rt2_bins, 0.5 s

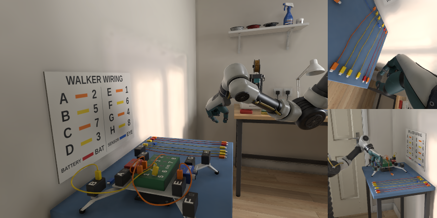R 346 -473 137, -45 -33 -83, 72 -69 -11, 9, tips 15 30 124, 15 64 125, 6 43 74, -10 40 66, -22 39 60. Base. Camera 695 276 324, -14 -98 -16, -99 15 -4

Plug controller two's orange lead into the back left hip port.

0 128 128 128 128 128 128 234 128 128 128 128 128 128 128 128 128 128 128 128 128 128 128 131 101 158
